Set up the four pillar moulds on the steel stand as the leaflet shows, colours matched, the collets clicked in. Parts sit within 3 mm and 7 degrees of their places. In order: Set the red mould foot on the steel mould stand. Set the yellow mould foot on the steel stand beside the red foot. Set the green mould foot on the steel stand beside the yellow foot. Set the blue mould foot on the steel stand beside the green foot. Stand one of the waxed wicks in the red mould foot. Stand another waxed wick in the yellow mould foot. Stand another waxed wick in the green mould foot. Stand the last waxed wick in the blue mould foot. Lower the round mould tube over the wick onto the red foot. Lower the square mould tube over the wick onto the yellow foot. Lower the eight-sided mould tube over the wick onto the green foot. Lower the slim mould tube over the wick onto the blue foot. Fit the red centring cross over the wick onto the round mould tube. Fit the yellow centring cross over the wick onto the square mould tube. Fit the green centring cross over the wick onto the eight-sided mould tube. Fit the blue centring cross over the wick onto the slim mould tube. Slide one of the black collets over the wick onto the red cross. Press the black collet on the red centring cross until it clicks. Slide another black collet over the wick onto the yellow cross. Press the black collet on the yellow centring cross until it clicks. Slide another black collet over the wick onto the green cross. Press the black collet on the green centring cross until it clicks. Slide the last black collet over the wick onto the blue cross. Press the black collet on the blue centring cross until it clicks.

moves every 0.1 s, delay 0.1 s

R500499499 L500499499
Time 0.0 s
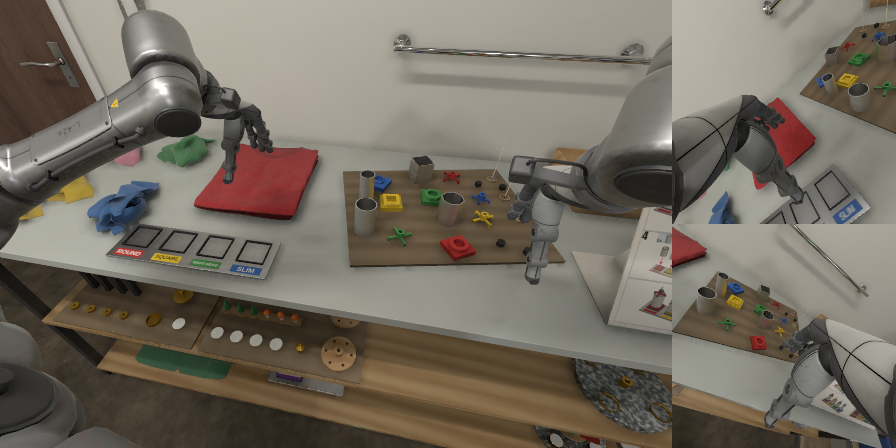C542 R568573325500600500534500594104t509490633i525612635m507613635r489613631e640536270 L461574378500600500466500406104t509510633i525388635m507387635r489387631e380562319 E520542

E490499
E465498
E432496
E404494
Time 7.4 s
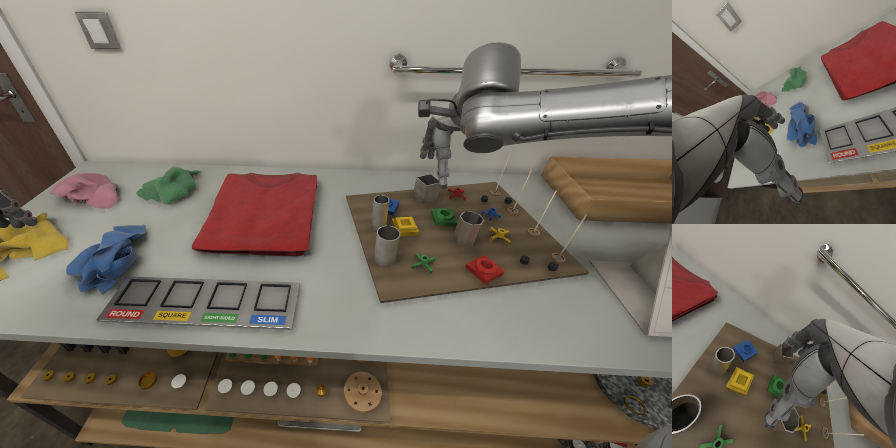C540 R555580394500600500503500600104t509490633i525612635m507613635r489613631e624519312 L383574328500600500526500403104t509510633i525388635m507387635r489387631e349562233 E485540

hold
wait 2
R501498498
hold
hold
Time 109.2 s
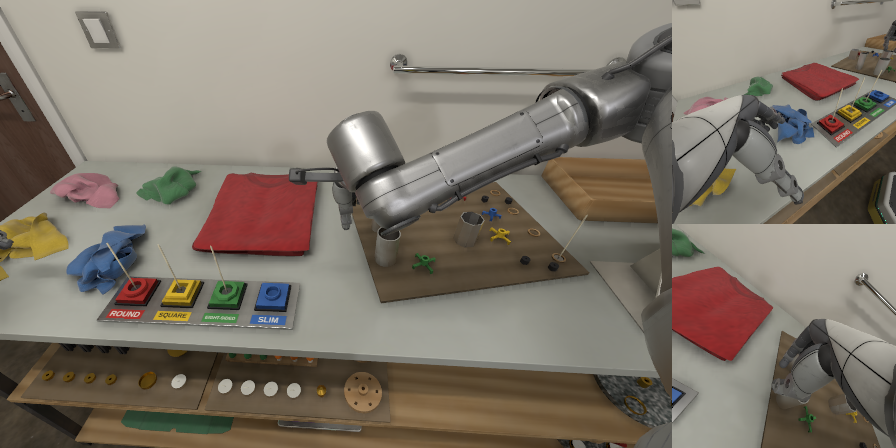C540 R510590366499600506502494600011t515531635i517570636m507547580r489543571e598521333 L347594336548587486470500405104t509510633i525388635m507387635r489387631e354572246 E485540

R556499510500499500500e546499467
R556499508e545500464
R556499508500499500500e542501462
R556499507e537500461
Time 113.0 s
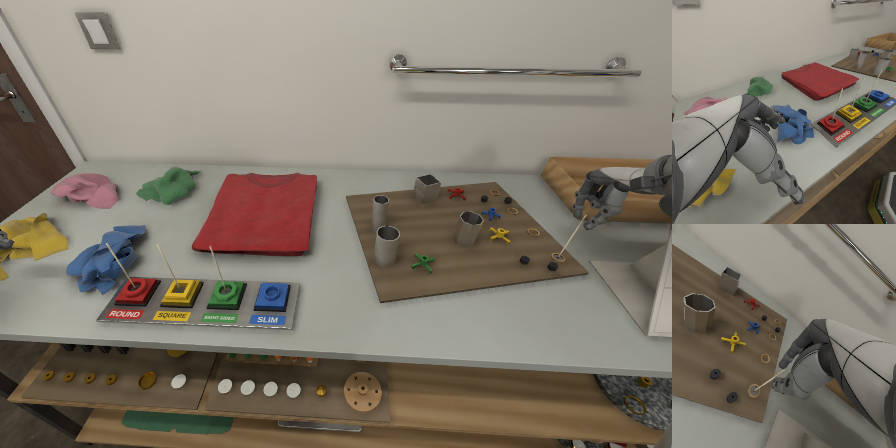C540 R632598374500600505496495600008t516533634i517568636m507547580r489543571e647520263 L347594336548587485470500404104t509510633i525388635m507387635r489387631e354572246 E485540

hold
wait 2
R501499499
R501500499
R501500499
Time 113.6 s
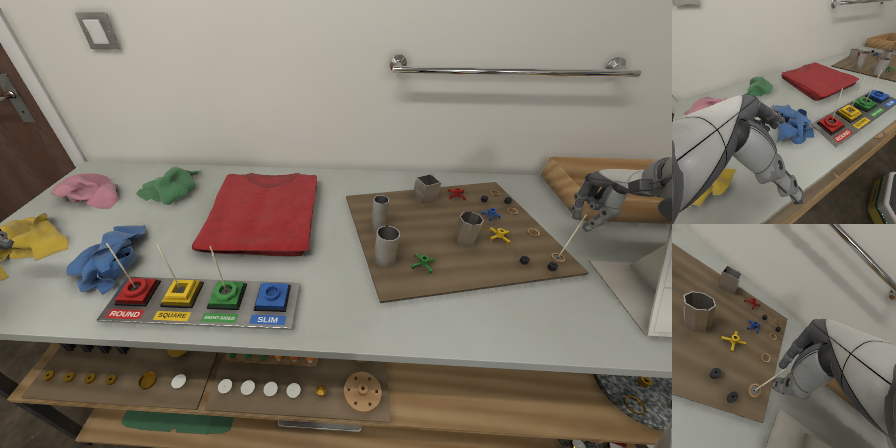C540 R632599374500600505496495600008t516533634i517568636m507547580r489543571e647520264 L347594336548587485470500404104t509510633i525388635m507387635r489387631e354572247 E485540

hold
hold
Rt500502500i500497500
Rt501505500i500494500
Rt501505500i500494500
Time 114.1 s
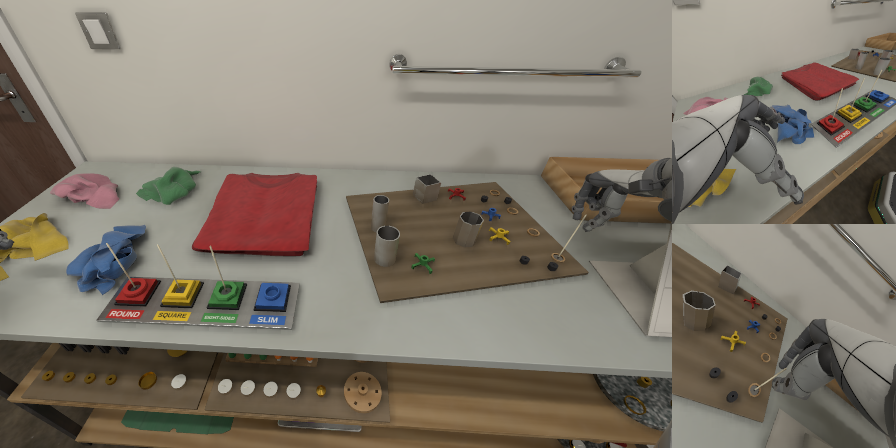C540 R632599374500600505496495600006t516534635i517566636m507547580r489543571e647520264 L347594336548587485470500404104t509510633i525388635m507387635r489387631e354572247 E485540

Rt501505500i501493500
Rt501505500i501493500
Rt501505500i501494499
Rt501505500
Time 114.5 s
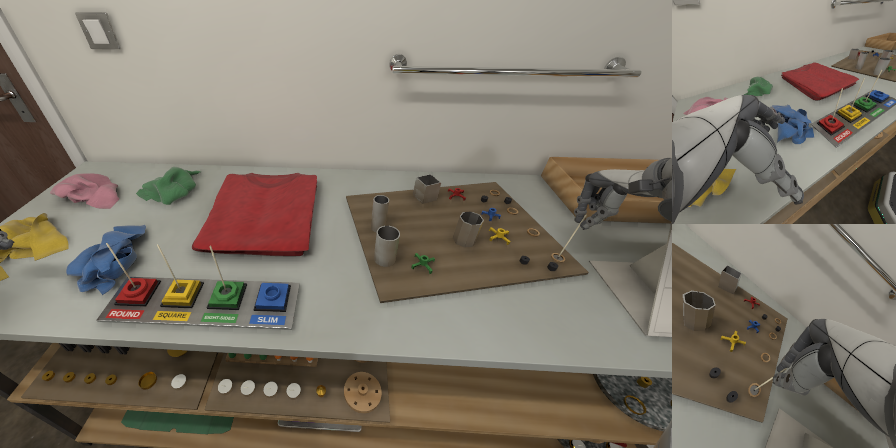C540 R632599374500600505496495600000t517541635i518558636m507547580r489543571e647520264 L347594336548587485470500404104t509510633i525388635m507387635r489387631e354572247 E485540

Rt500502499i500496499
Rt500503499m500500498r500500498
Ri501495499m500500497
Rt500503499m500500497r500500497
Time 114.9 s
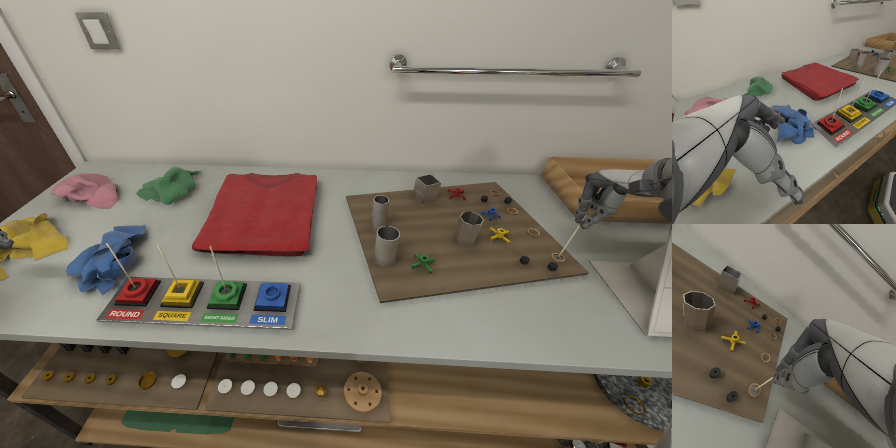C540 R632599374500600505496495600000t517541635i518557636m507547579r489543570e647520264 L347594336548587485470500404104t509510633i525388635m507387635r489387631e354572247 E485540

R500498499
R500491499
R498482499
R489474499
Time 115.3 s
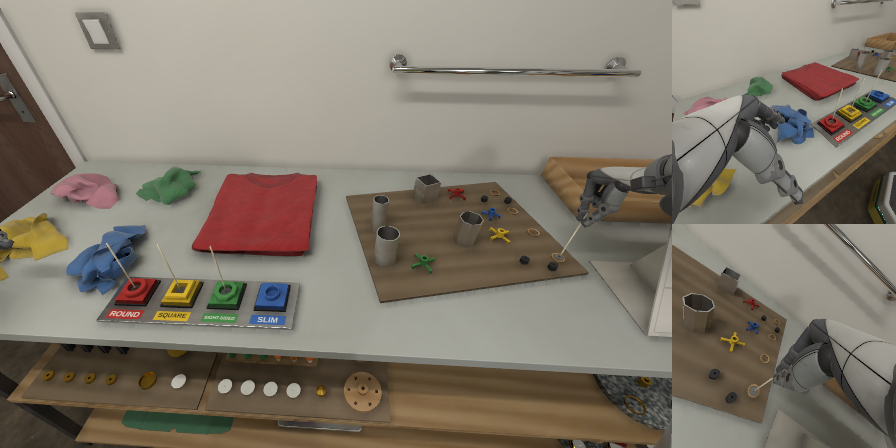C540 R632597374499600505496495600000t517541635i518556636m507547577r489543568e647519263 L347594336548587485470500404104t509510633i525388635m507387635r489387631e354572246 E485540

R477469499
R463471499500499500500
R452476500
R446482500
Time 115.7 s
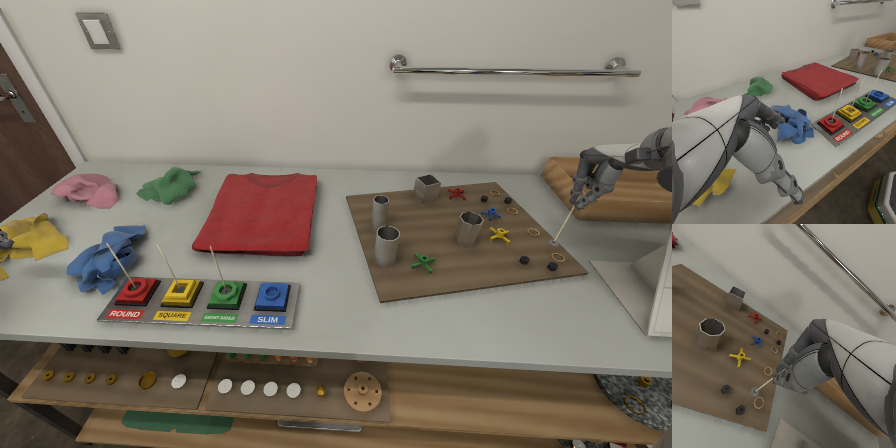C540 R620585374500600506496494600000t517541635i518556636m507547577r489543568e647519262 L347594336548587485470500405104t509510633i525388635m507387635r489387631e354572247 E485540

R445487500
R444490500
R444492499500499500500
R443494498
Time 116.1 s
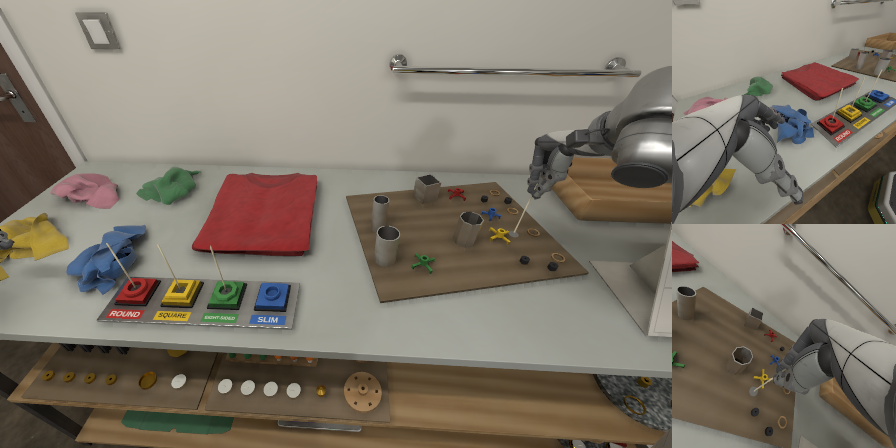C540 R596580374500600506495494600000t517541635i518556636m507547577r489543568e646519270 L347594336548587485470500405104t509510633i525388635m507387635r489387631e354572247 E485540

R443494498
R444494497500499501500
R444495495e483497539
R444494494
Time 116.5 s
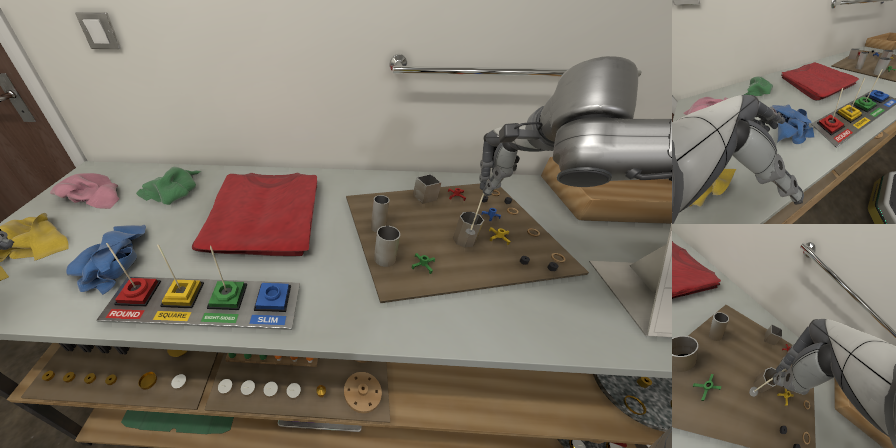C540 R572578374499600506495494600000t517541635i518556636m507547577r489543568e642519284 L347594336548587485470500405104t509510633i525388635m507387635r489387631e354572246 E485540

R444494492500499500500
R444495491500498500500
R445494490e468495542
R445494488e466492540
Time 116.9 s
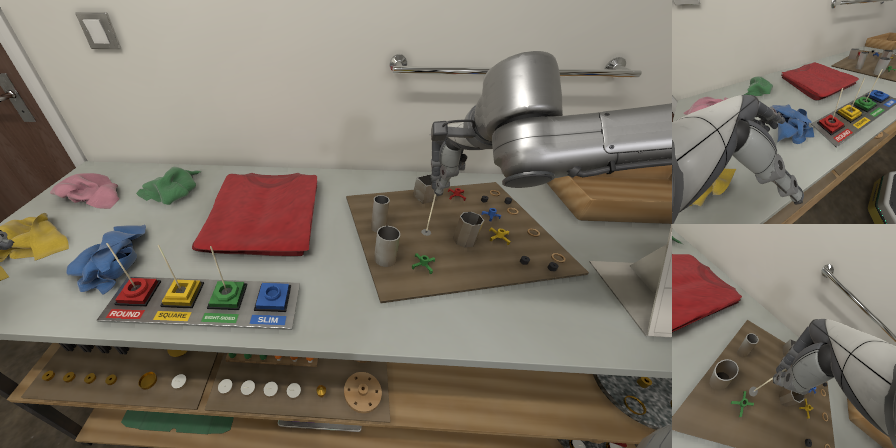C540 R547576371500600506493494600000t517541635i518556636m507547577r489543568e633518301 L347594336548587485470500405104t509510633i525388635m507387635r489387631e354572246 E485540

R446494486500499501500
R446494484
R446495483
R447495482500499500500e451491533
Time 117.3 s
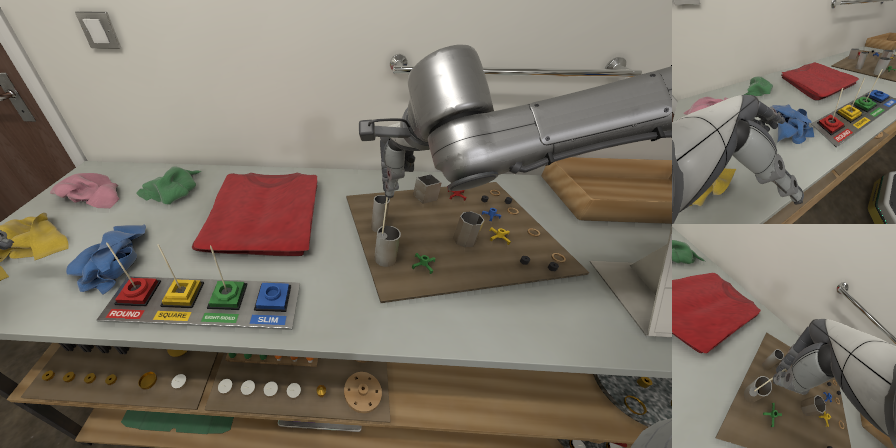C540 R524573365499600506492494600000t517541635i518556636m507547577r489543568e617514318 L347594336548587485470500405104t509510633i525388635m507387635r489387631e354572246 E485540

R447495481e448489529
R447496480e446490526
R448498479
R449502479500499500500
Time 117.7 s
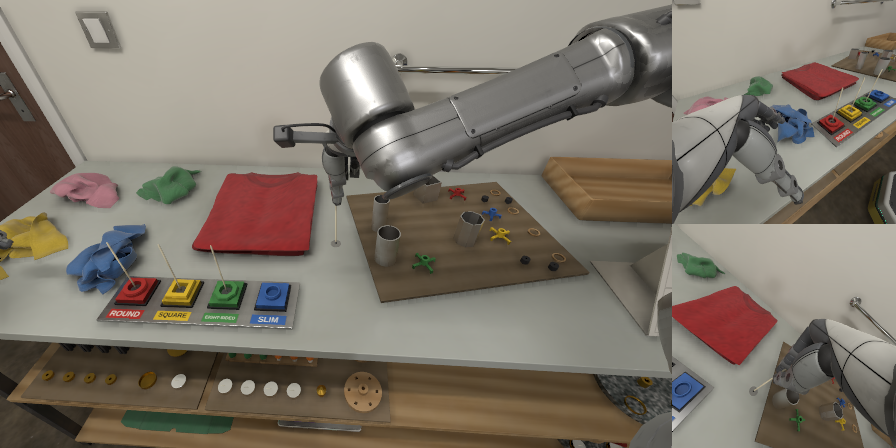C540 R500572357499600506492494599000t517541635i518556636m507547577r489543568e595510330 L347594336548587485470500405104t509510633i525388635m507387635r489387631e354572246 E485540

R450507480
R453516482500499501500e443506515
R457524483e448512513
R469531487e458519511
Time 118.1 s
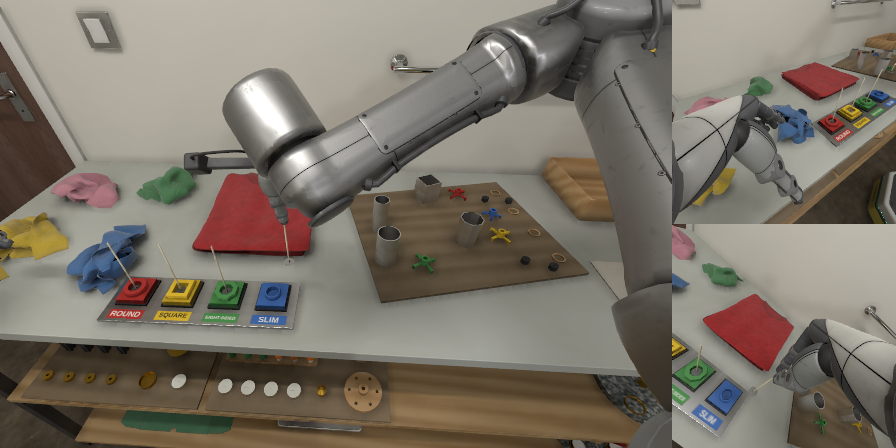C540 R479577349499600506491494599000t517541635i518556636m507547577r489543568e571510338 L347594336548587485470500404104t509510633i525388635m507387635r489387631e355572246 E485540

R481534491
R492527496
R499517498
R502508499
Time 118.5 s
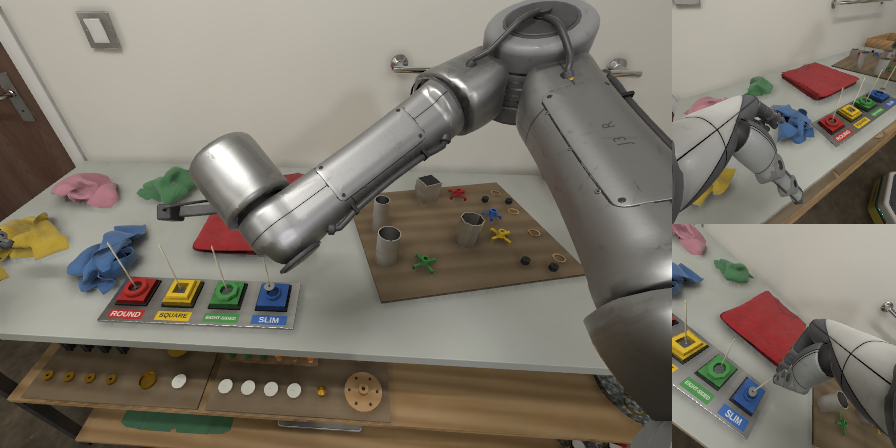C540 R471590346499600506491494599000t517541635i518556636m507547577r489543568e558518342 L347594336548587485470500405104t509510633i525388635m507387635r489387631e355572246 E485540

hold
R501499499
hold
hold
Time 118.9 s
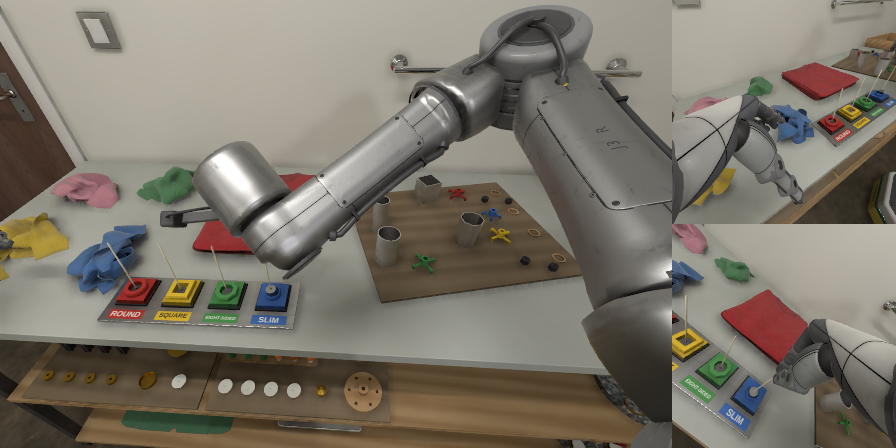C540 R471591346499600506490494599000t517541635i518556636m507547577r489543568e557520342 L347594336548587486470500404104t509510633i525388635m507387635r489387631e354572246 E485540

hold
R502499500
R503499500
hold
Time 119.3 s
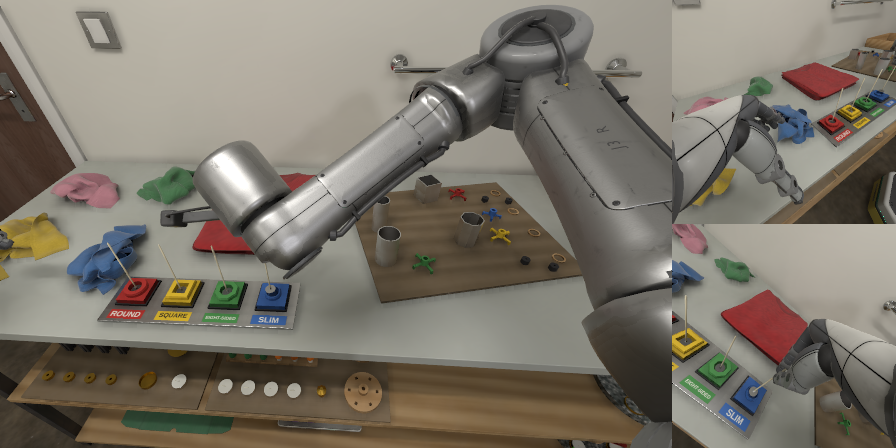C540 R471591346499600506490494599000t517541635i518556636m507547577r489543568e557520342 L347594336548587485470500405104t509510633i525388635m507387635r489387631e355572246 E485540

R502499499
hold
hold
R501502500
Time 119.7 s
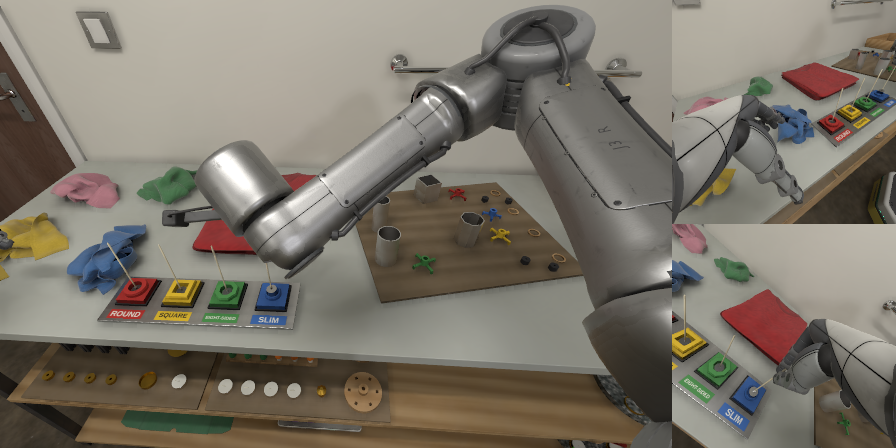C540 R471591346499600506490494599000t517541635i518556636m507547577r489543568e558520342 L347594336548587485470500405104t509510633i525388635m507387635r489387631e355572246 E485540

R502506501
R502508500
R502507499
R501506499
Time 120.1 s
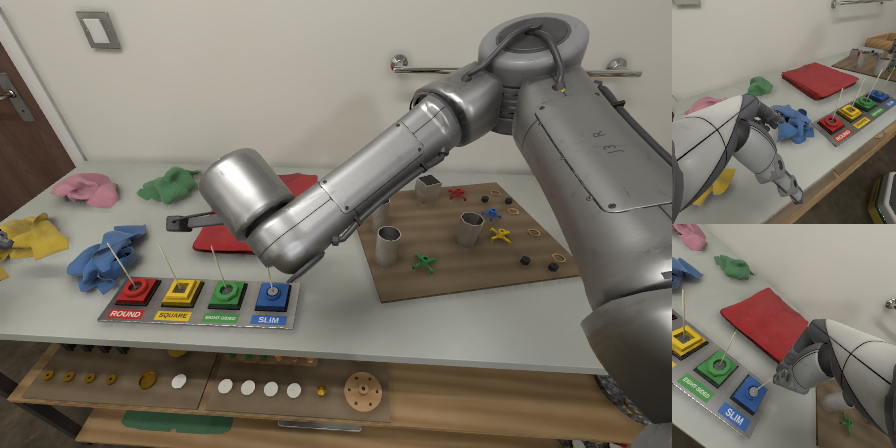C540 R471594346499600506491494599000t517541635i518556636m507547577r489543568e558521343 L347594336548587485470500404104t509510633i525388635m507387635r489387631e354572246 E485540

R501505499
hold
hold
hold
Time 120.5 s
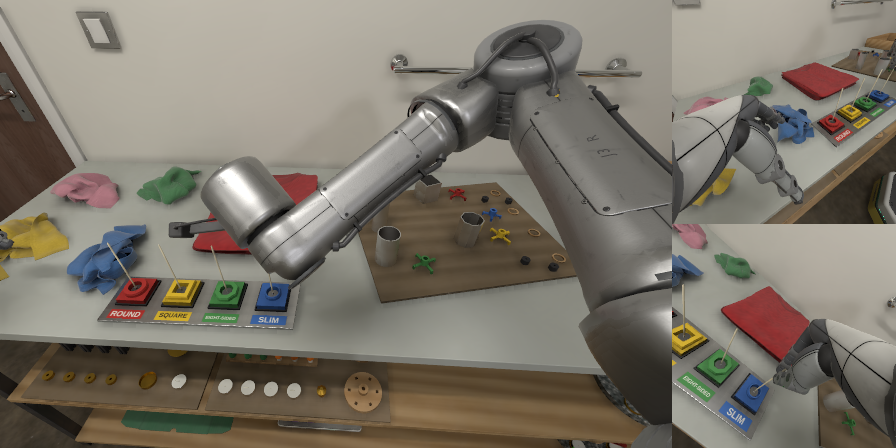C540 R471596346499600506491494599000t517541635i518556636m507547577r489543568e557523343 L347594336548587485470500405104t509510633i525388635m507387635r489387631e355572246 E485540

Rt501502500i500499500
Rt500501500i500501500
R501500500t500499500
hold
Rt500499499i500503500
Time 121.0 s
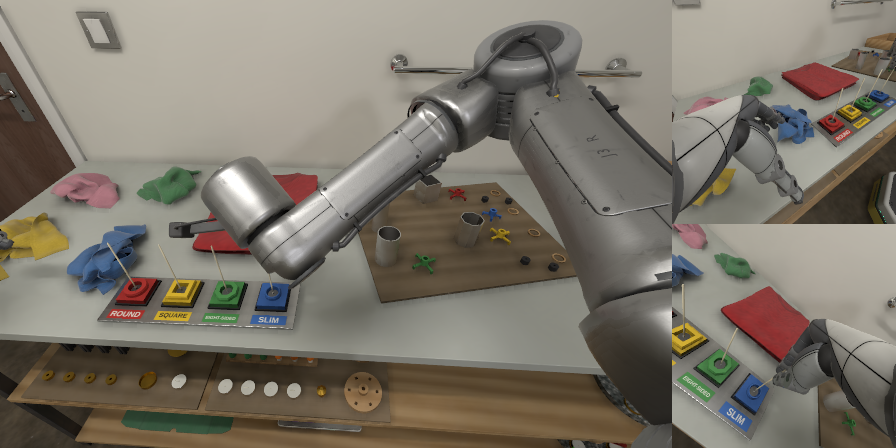C540 R471596346499600506491494599000t517539635i518555636m507547577r489543568e557523343 L347594336548587485470500405104t509510633i525388635m507387635r489387631e355572246 E485540

Ri499504501
Rt500496499i499509500
Rt499493500i498517499m500500502r500500502
Rt498491500
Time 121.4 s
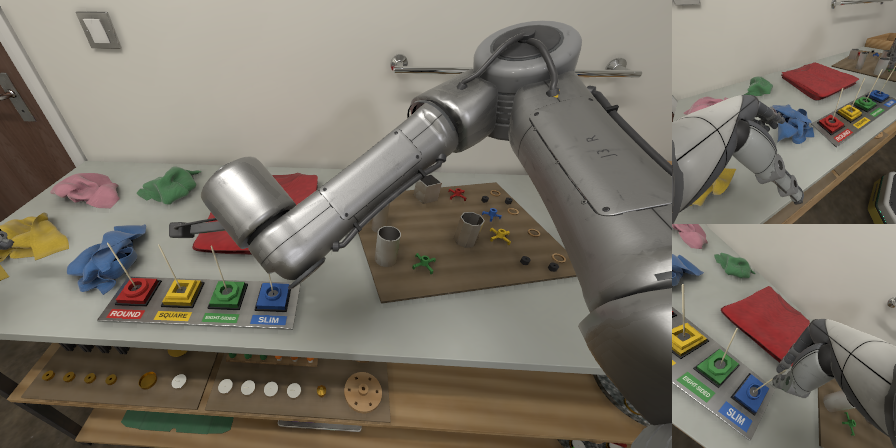C540 R471596346499600506490494599001t516536634i518559636m507547577r489543568e557523343 L347594336548587485470500405104t509510633i525388635m507387635r489387631e355572246 E485540

Rt499495500i499508500m500500502r500500503
Rt500499500m500500502
Rt500502500
R502495499
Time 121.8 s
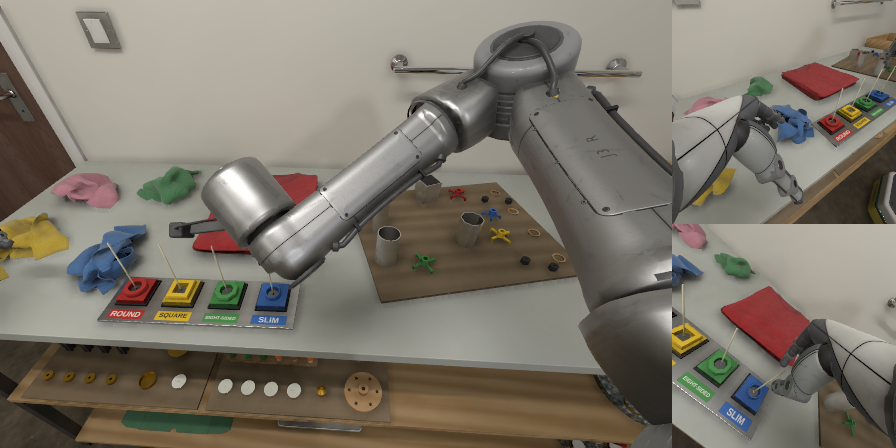C540 R471596346499600506490494599013t515530634i517571635m507547580r489543571e557523343 L347594336548587485470500405104t509510633i525388635m507387635r489387631e355572246 E485540

R502489499i500499500
R501482499e500486496
R501476499
R501476499
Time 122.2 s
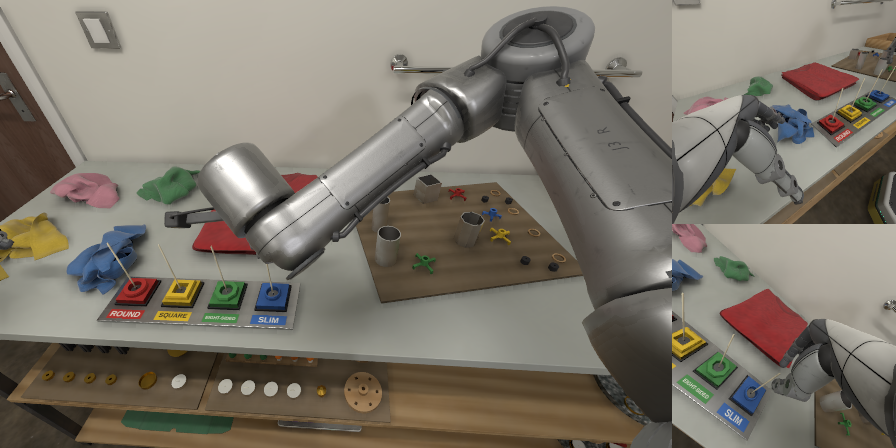C540 R471590346499600506490494599011t515532634i517570636m507547580r489543571e558520342 L347594336548587485470500405104t509510633i525388635m507387635r489387631e354572246 E485540

R501483499
R501491500
hold
hold
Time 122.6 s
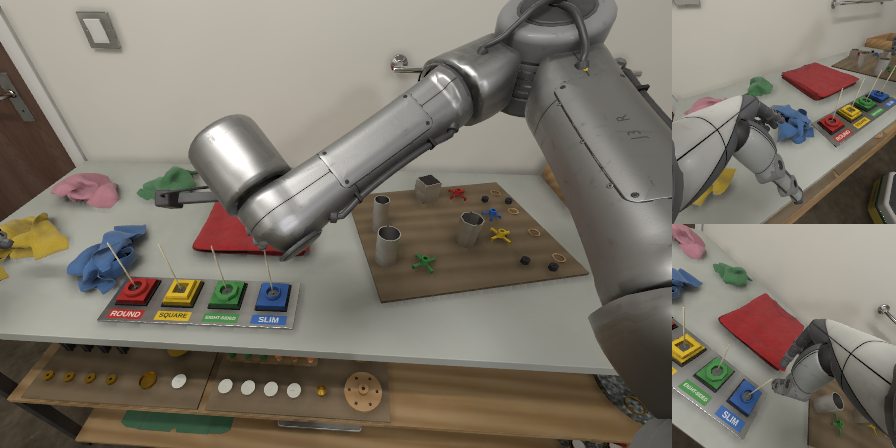C540 R471584346499600506490494599011t515532634i517570635m507547580r489543571e559515341 L347594336548587485470500404104t509510633i525388635m507387635r489387631e354572246 E485540

hold
Rt500499500i500502501m500500501
Rt498490501i500512502m499501512
Rt496476502i501526502m498511534
Rt494465499i504534499m498540549
Rt495469497i508529497m498561540
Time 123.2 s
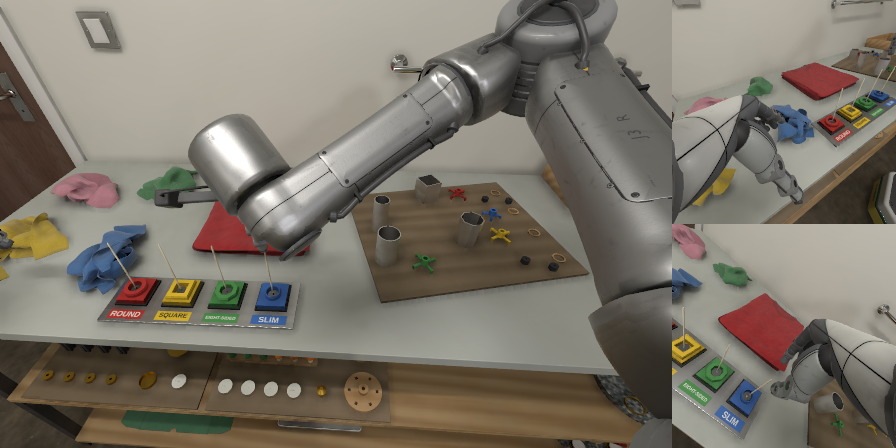C540 R471584346499600506490494599028t514521636i517583638m506548596r489543571e559515341 L347594336548587485470500405104t509510633i525388635m507387635r489387631e354572246 E485540

Rm502548518
Ri505506499m502528503
Rm502511500
Rt500499500
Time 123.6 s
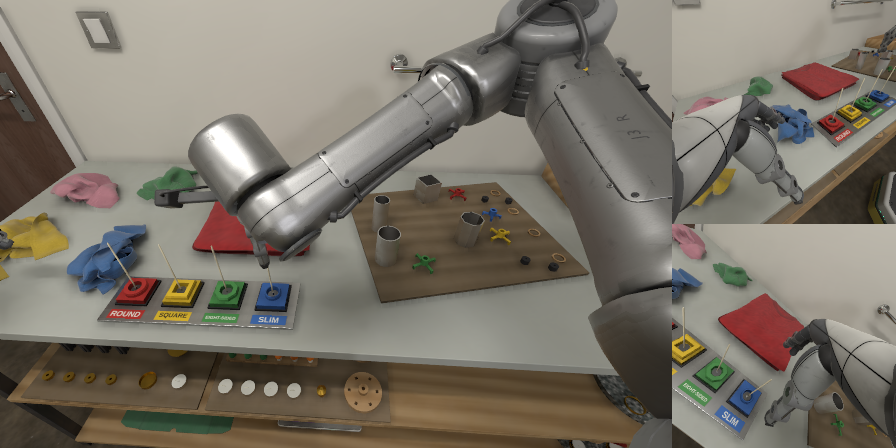C540 R471584346499600506490494599103t509491633i525612635m506607635r489543571e559515341 L347594336548587485470500405104t509510633i525388635m507387635r489387631e354572246 E485540

hold
R506500501t501507501i500499500m500495500
R513503504t502510501i500495500m500492500
R524506510t502512501i500493500m500489500
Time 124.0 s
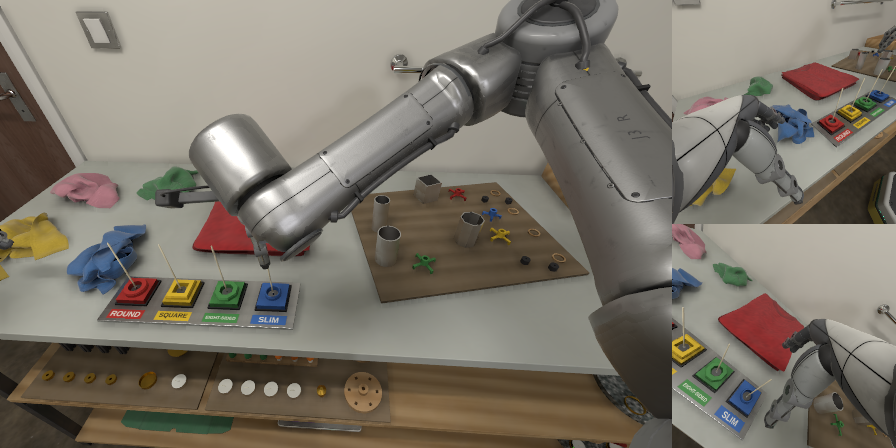C540 R472585347499600506490494599103t509492633i525609636m507612636r489543571e560515341 L347594336548587486470500405104t509510633i525388635m507387635r489387631e355572246 E485540

R537509516500501500500t501503500i500495499m500491500
R546512520499501500500t501503500m500496500e545509495
R550513522499502500500t500501500i500506499e549509492
R551513522499502499500t500504500i500505500m500499500r500500499e549509489
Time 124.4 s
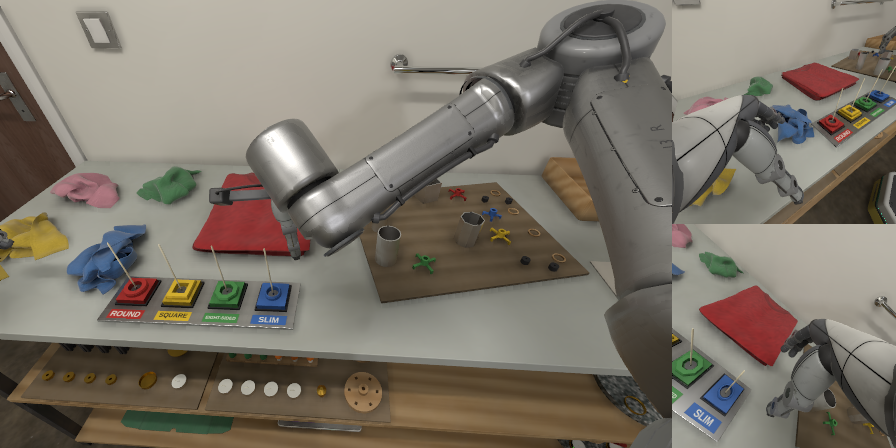C540 R486589353499600505491495599083t510501634i525600636m507600636r489543571e575518340 L347594336548587486470500404104t509510633i525388635m507387635r489387631e354572246 E485540

R552514522t500501500i500498500m500498500r499500500e550511486
R552514522499502500500i500497500r500500501e549511483
R552513523499502500500r500500501e545511481
R550513522i500498500e540510480
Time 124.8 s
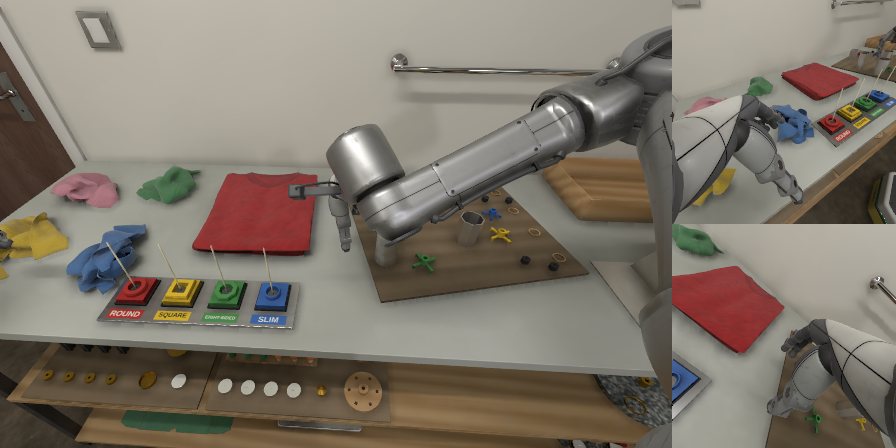C540 R508595363500600504494496600081t511503634i525601636m507599636r489543571e597522334 L347594336548587486470500404104t509510633i525388635m507387635r489387631e354572246 E485540

R548512520500501500500e536507479
R540510517500501500500
R528507512500501500500t500501500i500502500m500499500
R516504506t500502500r500500498
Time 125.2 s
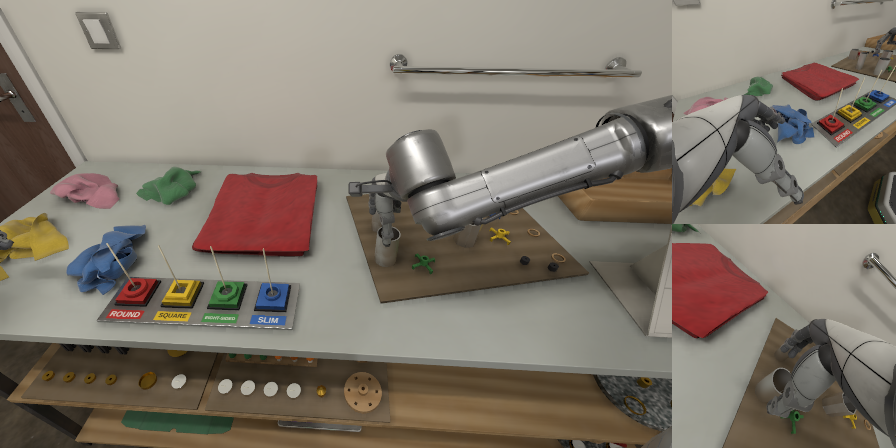C540 R527600372500600503495497600080t511503634i525600636m507599636r489543572e613526325 L347594336548587486470500405104t509510633i525388635m507387635r489387631e354572246 E485540

R507501502t500500499i500500499m500500499r500500499
Rt500499500m500501500
Rt500499500i500497500r500500501
hold
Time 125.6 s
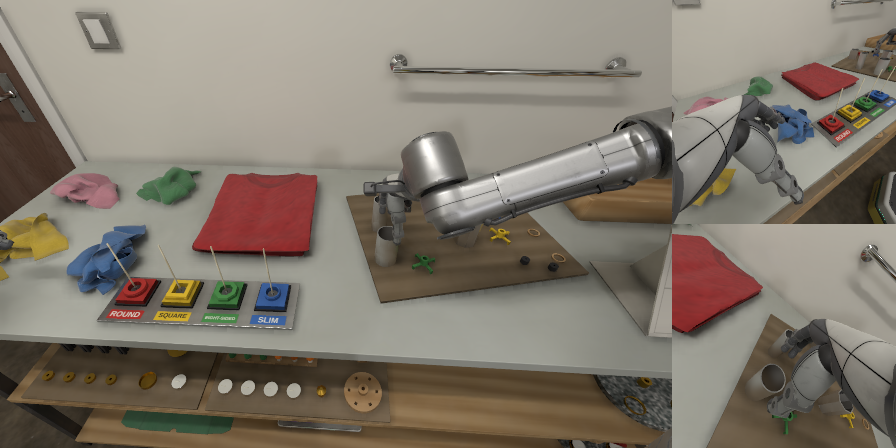C540 R531601374500600503496497600080t511503634i525600635m507599635r489543571e616526323 L347594336548587485470500405104t509510633i525388635m507387635r489387631e354572246 E485540

hold
R500499499
hold
R500499499
hold
